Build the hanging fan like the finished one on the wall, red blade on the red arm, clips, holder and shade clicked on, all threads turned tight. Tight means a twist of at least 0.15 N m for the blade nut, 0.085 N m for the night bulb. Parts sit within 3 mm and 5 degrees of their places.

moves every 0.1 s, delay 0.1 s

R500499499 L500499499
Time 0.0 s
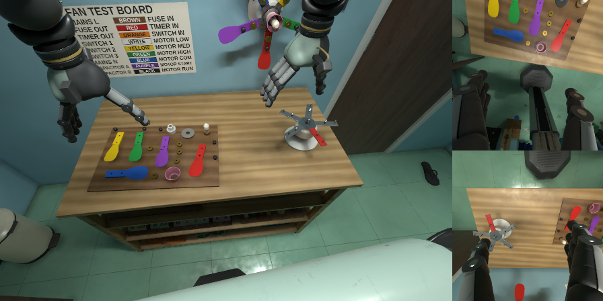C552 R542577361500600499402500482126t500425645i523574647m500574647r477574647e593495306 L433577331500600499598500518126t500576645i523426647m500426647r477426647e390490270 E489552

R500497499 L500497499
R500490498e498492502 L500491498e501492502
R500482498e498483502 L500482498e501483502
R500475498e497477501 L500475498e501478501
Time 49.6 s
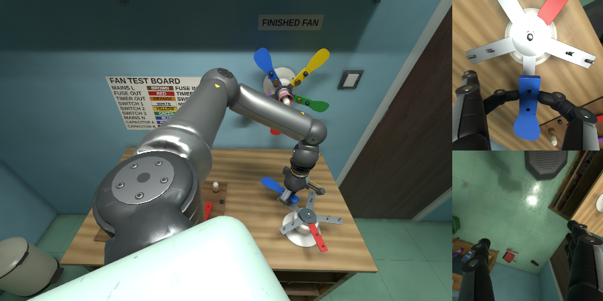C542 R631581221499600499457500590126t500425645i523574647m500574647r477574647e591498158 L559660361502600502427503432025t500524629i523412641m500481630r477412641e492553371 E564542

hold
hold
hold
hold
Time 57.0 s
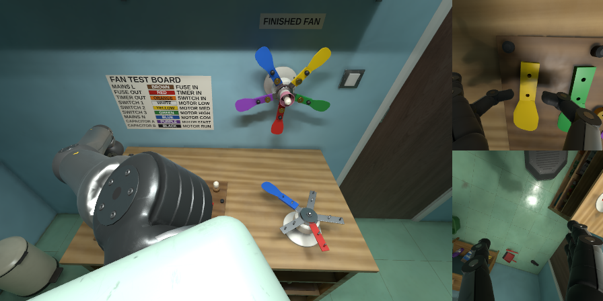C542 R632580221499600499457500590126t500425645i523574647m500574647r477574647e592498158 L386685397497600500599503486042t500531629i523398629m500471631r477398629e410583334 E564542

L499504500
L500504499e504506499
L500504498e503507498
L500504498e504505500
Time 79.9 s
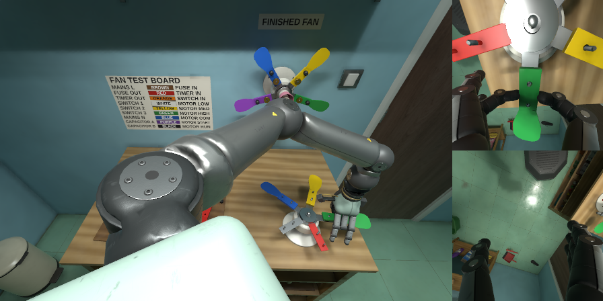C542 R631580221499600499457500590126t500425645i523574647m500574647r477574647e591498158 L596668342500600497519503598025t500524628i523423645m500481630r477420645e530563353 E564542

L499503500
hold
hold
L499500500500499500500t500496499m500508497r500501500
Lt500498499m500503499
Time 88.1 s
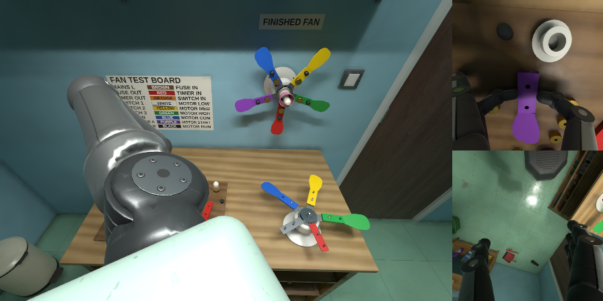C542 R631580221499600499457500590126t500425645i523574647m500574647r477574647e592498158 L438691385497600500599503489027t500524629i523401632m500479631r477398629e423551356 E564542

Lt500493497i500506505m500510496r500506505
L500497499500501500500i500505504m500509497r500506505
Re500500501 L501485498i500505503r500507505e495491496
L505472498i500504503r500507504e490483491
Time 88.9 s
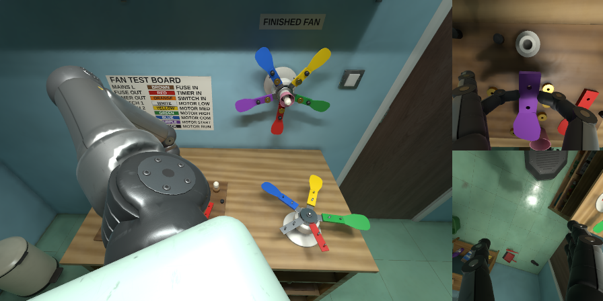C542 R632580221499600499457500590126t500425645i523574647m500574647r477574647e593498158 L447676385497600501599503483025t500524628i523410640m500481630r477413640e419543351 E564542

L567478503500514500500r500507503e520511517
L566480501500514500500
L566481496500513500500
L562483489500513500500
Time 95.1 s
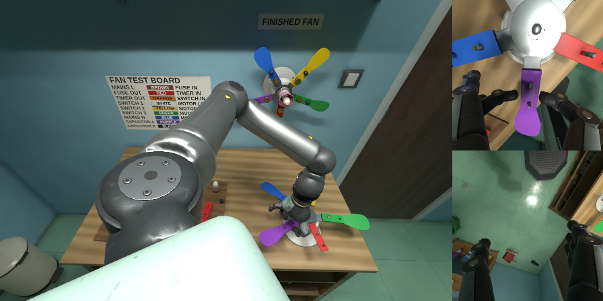C542 R631580221499600499457500590126t500425645i523574647m500574647r477574647e591498158 L553665338496600499544501410033t500527628i523415642m500477630r477419643e499560369 E564542

L470486511500460500500i500492494
L465493513500452500500i500490492r500490493
L465498513500448500500t500499500i500493494r500492494
L466500513500449500500i500493494r500494495e461497502
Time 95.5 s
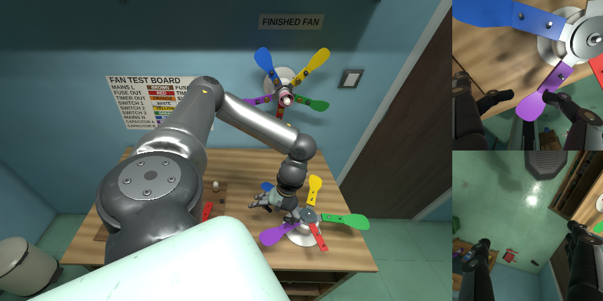C542 R631580221499600499457500590126t500425645i523574647m500574647r477574647e591498158 L540659343498600498587501451043t500532629i523403634m500471630r477403633e484558372 E564542

L466501513500448500500r500496497
L467500512500448500500
L466500512500448500500
L466500513500449501500
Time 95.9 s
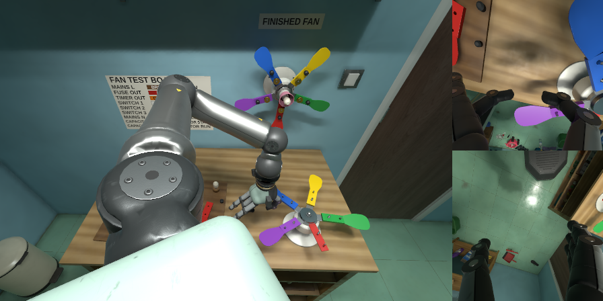C542 R631580221499600499457500590126t500425645i523574647m500574647r477574647e591497158 L526660349500600497596501527042t500531629i523398630m500471630r477397629e465557372 E564542

L467501512500449501500
L468501512500448501500
L468500512500449500500
L467500512500447500500
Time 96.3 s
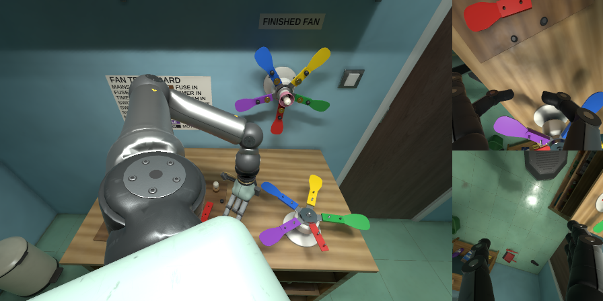C542 R631580221499600499457500590126t500425645i523574647m500574647r477574647e592497158 L512660355500600497549502587042t500531629i523398629m500471630r477397629e449555369 E564542

L467500512499448500500
L466500513499447501500e470495484
L467500513499447501500e470496483
L467500512499448500500e472496482
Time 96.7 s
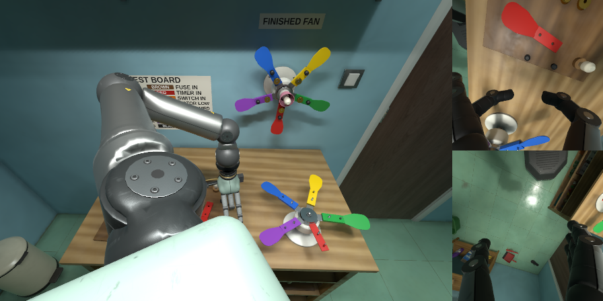C542 R631580221499600499457500590126t500425645i523574647m500574647r477574647e592497158 L498660361502600498473502596042t500531629i523398629m500471630r477397629e434552363 E564542

L467502512499448500500e474496482
L467506511499448500500e478497484
L470511511499451500500e483498488
L474524510500464500500e493500495
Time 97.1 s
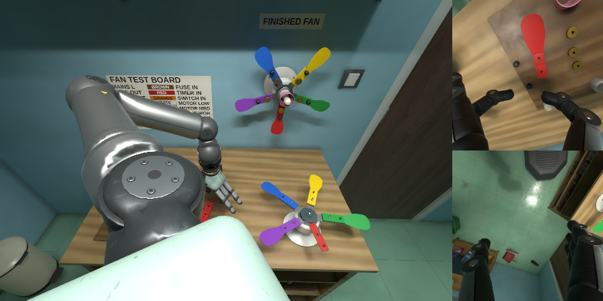C542 R631580221499600499457500590126t500425645i523574647m500574647r477574647e592497158 L484662367503600499413503549042t500531629i523398629m500471630r477397629e423551355 E564542

Re501500502 L481536507500480500500e506504505
L488539504500491501500e514506511
L496533502
L500524499
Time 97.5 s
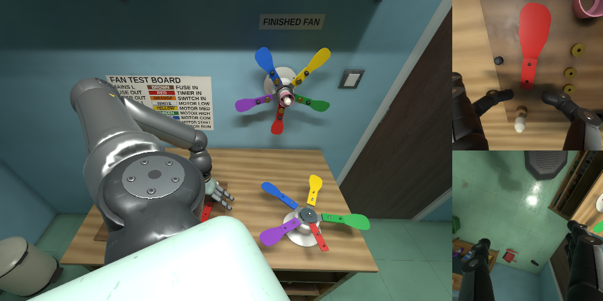C542 R632580221499600499457500590126t500425645i523574647m500574647r477574647e592498158 L477678370503600499403503523042t500531629i523398629m500471630r477398629e424552356 E564542

L499516498e514501510
L499506498e508499506
L499501498
hold
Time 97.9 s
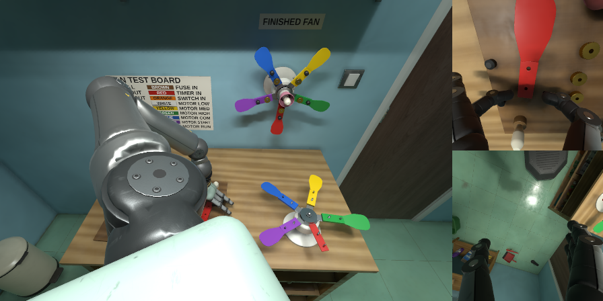C542 R631580221499600499457500590126t500425645i523574647m500574647r477574647e592497158 L477684370502600499403502523042t500531629i523398629m500471630r477398629e429553360 E564542

hold
hold
hold
L501499498
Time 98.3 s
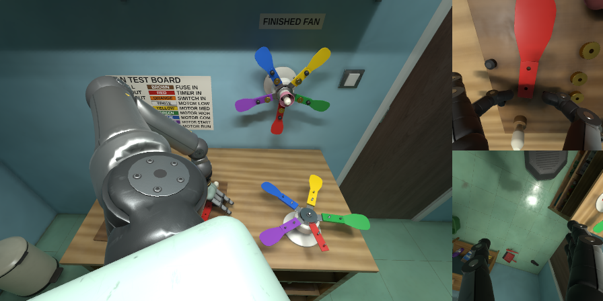C542 R631580221499600499457500590126t500425645i523574647m500574647r477574647e592497158 L477684370503600499403503523042t500531629i523398629m500471630r477398629e430553360 E564542

hold
hold
hold
L500500499
L501502498501502499500
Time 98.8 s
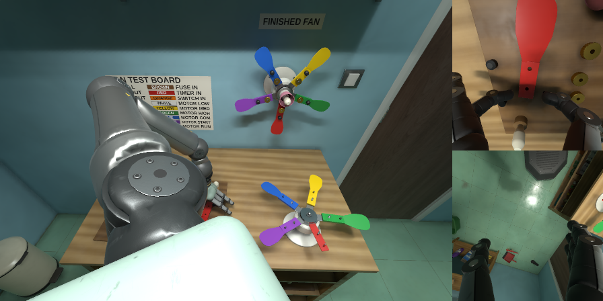C542 R631580221499600499457500590126t500425645i523574647m500574647r477574647e592498158 L477684370503600499403503523042t500531629i523398629m500471630r477398629e430553360 E564542

L502504497501504499500
L501504497500504500500
L501504498500503500500
L500504499
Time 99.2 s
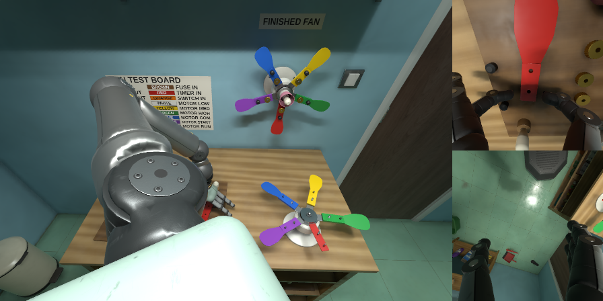C542 R631580221499600499457500590126t500425645i523574647m500574647r477574647e592498158 L478686369503600499404503528042t500531629i523398629m500471630r477398629e431553361 E564542

L499504499
L499504499
L500504499
L500504498
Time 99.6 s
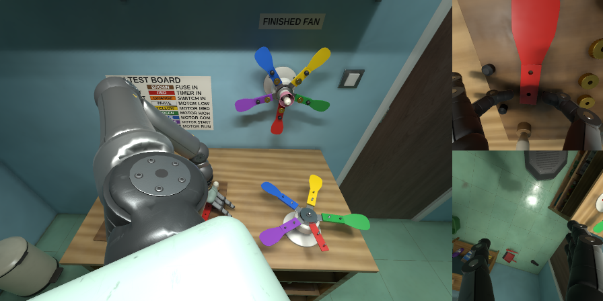C542 R631580221499600499457500590126t500425645i523574647m500574647r477574647e592498158 L478688369503600499404503529042t500531629i523398629m500471630r477398629e433554362 E564542

L500504498
L500504499
L499504500
L499504499
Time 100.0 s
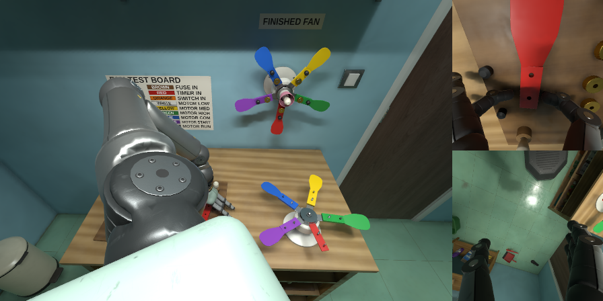C542 R631580221499600499457500590126t500425645i523574647m500574647r477574647e592498158 L478690369503600499404503529042t500531629i523398629m500471630r477398629e435555363 E564542

L500503499
L500498499
hold
Lt500500501
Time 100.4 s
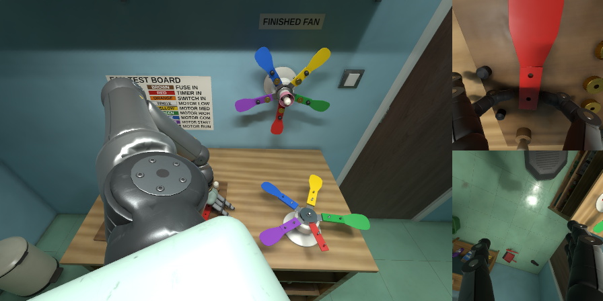C542 R631580221499600499457500590126t500425645i523574647m500574647r477574647e592498158 L478691370503600500404503529042t500531628i523398629m500471630r477398629e436555363 E564542

hold
hold
hold
L500499498
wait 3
L499500499t500496500m500503500
L499500499500501500500t500492500m500507500
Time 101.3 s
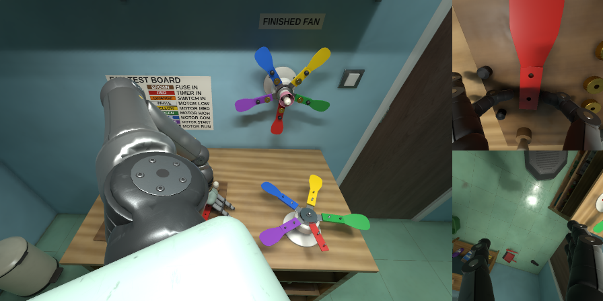C542 R631580221499600499457500590126t500425645i523574647m500574647r477574647e592497158 L478691369503600499404503529042t500531629i523398629m500471630r477398629e435555363 E564542

L499499499t500489500m500510500
Lt500489500m500511500
Lt500491500m500505500
Lt500504499m500502499
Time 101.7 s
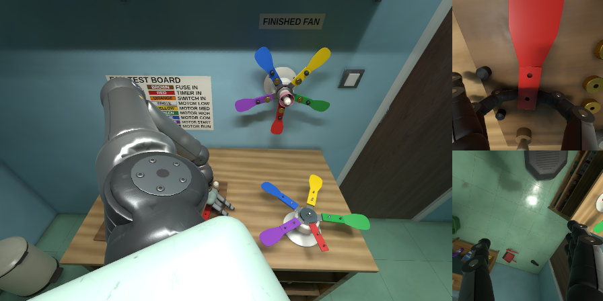C542 R631580221499600499457500590126t500425645i523574647m500574647r477574647e592498158 L478691369503600499405503530026t500523629i523398629m500479631r477398629e435555363 E564542

Lt500502498i500503503m500506497r500502502
Lt500500497i500506505m500511495r500506505
Lt500497497r500508506
Lt500493497i500506505m500510496r500507506
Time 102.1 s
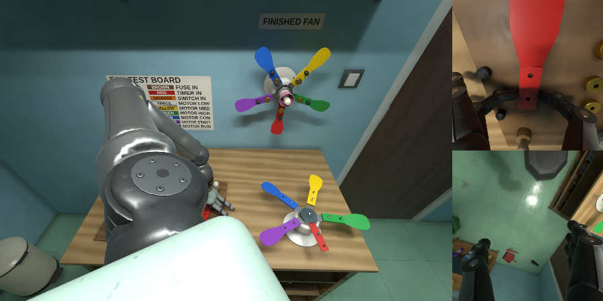C542 R631580221499600499457500590126t500425645i523574647m500574647r477574647e592498158 L478691369503600499405503530026t500524629i523400631m500481630r477399631e435555363 E564542

Li500506505r500506505
Li500506505r500507505
Lt500493498i500506504
L499499499i500504503
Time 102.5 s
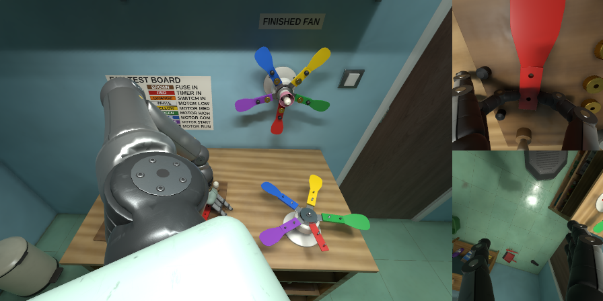C542 R631580221499600499457500590126t500425645i523574647m500574647r477574647e592497158 L478691369503600499405503530025t500524628i523407637m500482630r477407637e435555363 E564542

Li500503502r500504502
Li500504502m500510496r500504502
Li500502501r500505503
Li500502501r500505503
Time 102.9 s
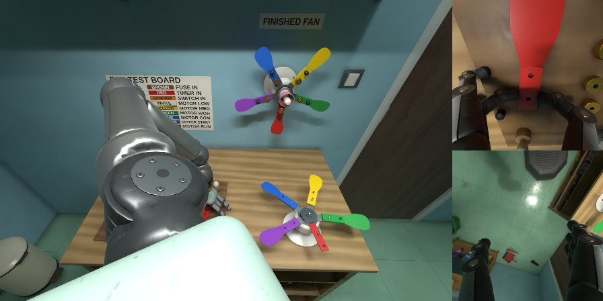C542 R631580221499600499457500590126t500425645i523574647m500574647r477574647e592498158 L478691369503600499405503530025t500523628i523412640m500481630r477414641e435555363 E564542

L499492498i500504502
L499479498
L501464498
L504451498500501500500i500503502
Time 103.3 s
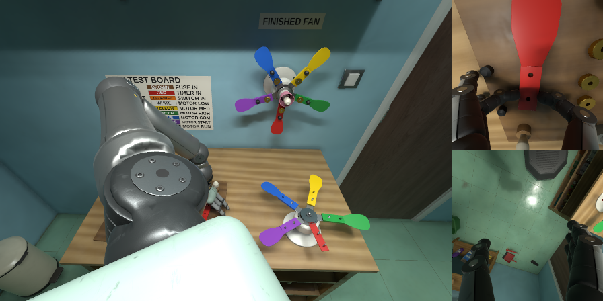C542 R631580221499600499457500590126t500425645i523574647m500574647r477574647e592497158 L478687369503600499405503530025t500523628i523416642m500481630r477418644e432553361 E564542

L515447498
L532454499500498500500
L549465501500495501500
L560479501499495501500i500499499
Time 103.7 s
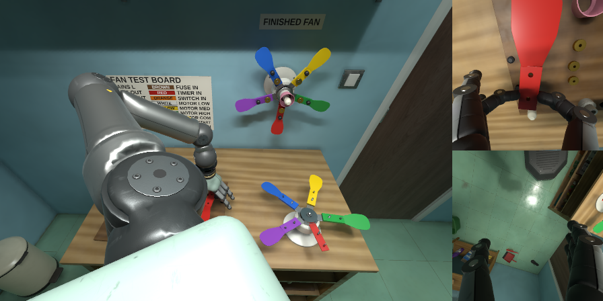C542 R632580221499600499457500590126t500425645i523574647m500574647r477574647e593498159 L485666369504600500404504529025t500523628i523418644m500481630r477419644e425550357 E564542

L563488500499495500500
L563490499500494500500
L563489494501493500500i500501500
L563489488501493500500
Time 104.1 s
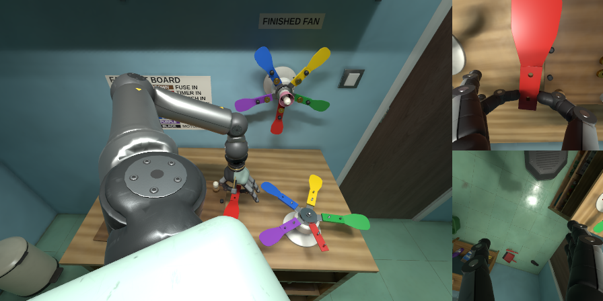C542 R631580221499600499457500590126t500425645i523574647m500574647r477574647e592497158 L511660369503600499402503521025t500523628i523418643m500481630r477419644e443554366 E564542

L560491482500493500500i500503501e560507513
L560493476500492500500i500503501e563504509
L556495471500492500500e561504504
L552496464500493500500e561505499
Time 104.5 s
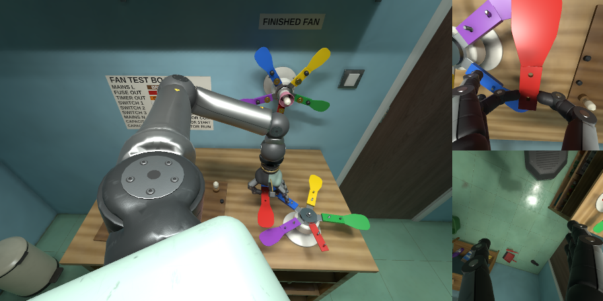C542 R631580221499600499457500590126t500425645i523574647m500574647r477574647e592498158 L538657362503600500401503510025t500523628i523421644m500481630r477419644e469557372 E564542

L548497459500493500500
L546498454500492499500
L540500455500492499500e557498487
L536500459501493500500e553494485
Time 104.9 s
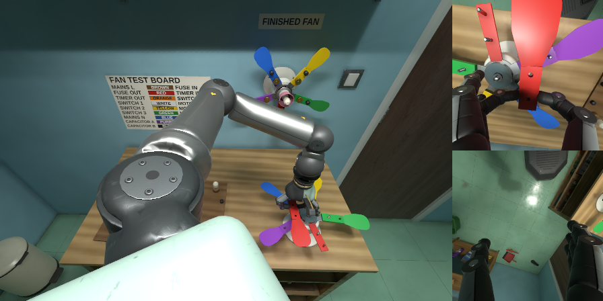C542 R631580221499600499457500590126t500425645i523574647m500574647r477574647e591497158 L560656345503600500400503498025t500523628i523422645m500481630r477419644e494560370 E564542

L531500467501494499500
L526502470500494499500e537500484
L518505479499496500500e528495487
L510507488499498500500
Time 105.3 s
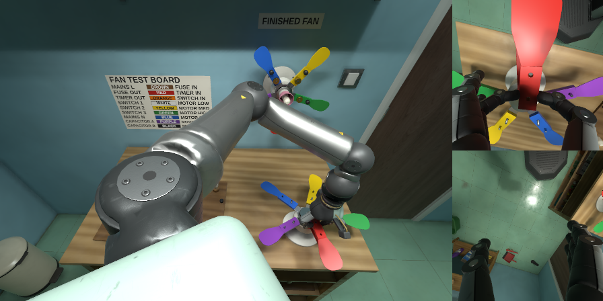C542 R631580221499600499457500590126t500425645i523574647m500574647r477574647e591497158 L574656330503600501401503488025t500523628i523422645m500481630r477419644e513558364 E564542

L504507495
hold
hold
hold
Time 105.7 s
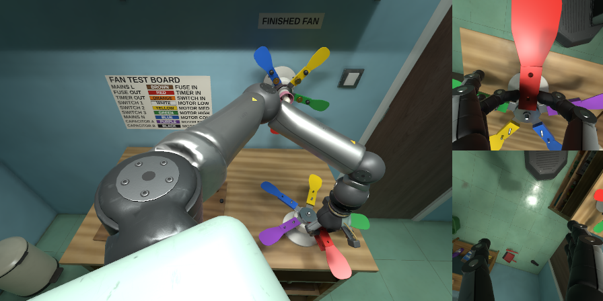C542 R631580221499600499457500590126t500425645i523574647m500574647r477574647e591497158 L577659326503600500401503487025t500523628i523422645m500481630r477419644e518558361 E564542

hold
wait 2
L499500500
hold
hold
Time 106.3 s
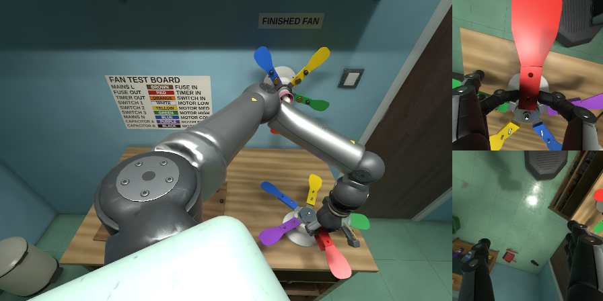C542 R631580221499600499457500590126t500425645i523574647m500574647r477574647e591497158 L577659326503600500401503487025t500523628i523422645m500481630r477419644e517558362 E564542

L499499500
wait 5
L499500501499499500500
L498502502497497499500
L498503503496496499500
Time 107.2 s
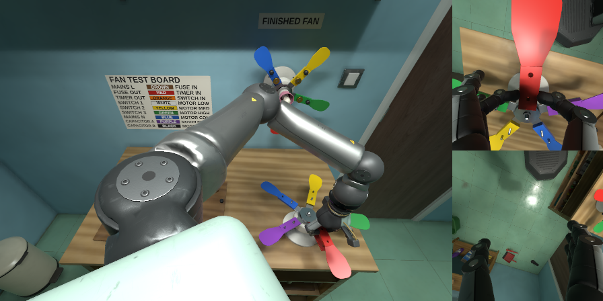C542 R631580221499600499457500590126t500425645i523574647m500574647r477574647e591497158 L577659327503600500401503486025t500523628i523422645m500481630r477419644e517558362 E564542

L498503502497498499500
L499504501
L499505500
L500505499t500494498i500501500m500511494
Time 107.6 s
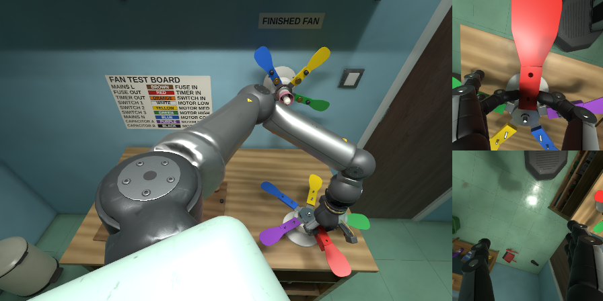C542 R631580221499600499457500590126t500425645i523574647m500574647r477574647e591497158 L577661328504600496402503483025t500523628i523422645m500481630r477419644e515560363 E564542

L500504499
L499504499
L499506500
L498507500
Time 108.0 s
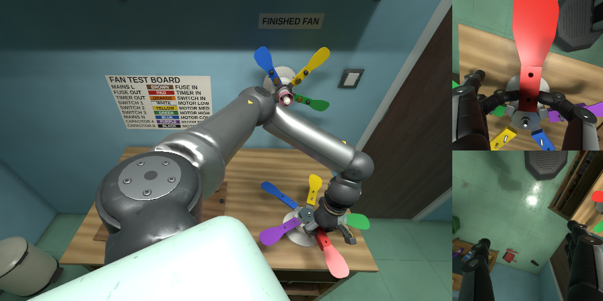C542 R631580221499600499457500590126t500425645i523574647m500574647r477574647e591497158 L577663328504600496402503483025t500524628i523423645m500481629r477419644e515561363 E564542

L499498500
Lt500495499m500510497
L499499500
hold
